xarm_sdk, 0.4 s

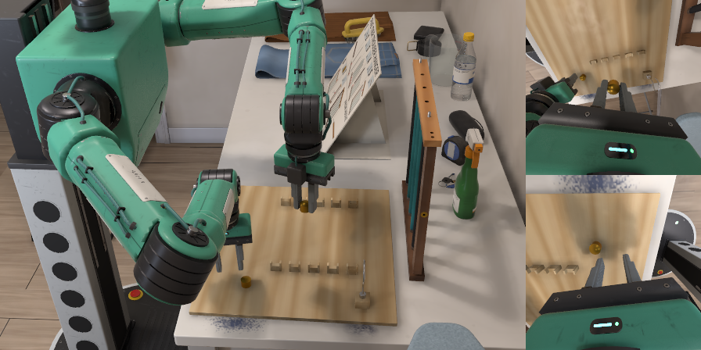R 333 -199 802, 3 0 -100, -98 -18 -3, 36. L 497 -176 956, 1 -1 -100, 93 -36 1, 22. Base. Camera 580 -1228 1757, -13 81 -57, 99 12 -5
right.set_servo_cartesian([332.5, -199.1, 802.0, -178.6, -0.2, -79.8])
right.set_gripper_position(276)
left.set_servo_cartesian([497.4, -175.7, 956.4, 179.3, 0.4, 68.9])
left.set_gripper_position(170)
base.move(0.0, 0.0, 0.0)

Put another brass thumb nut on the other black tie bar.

right.set_servo_cartesian([347.1, -205.8, 802.4, -178.8, -0.1, -80.0])
left.set_servo_cartesian([532.6, -105.5, 1037.5, 179.9, 0.4, 78.9])
left.set_gripper_position(95)
base.move(0.1, 0.0, 0.0)
